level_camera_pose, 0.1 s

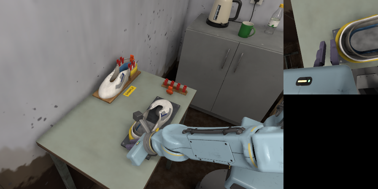R -3 570 382, -62 67 41, 54 0 84, 13. Camera 638, 3 67 74, 100 -5 0
R499643346438567541554500584013

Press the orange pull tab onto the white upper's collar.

R500643348438567540554500584013
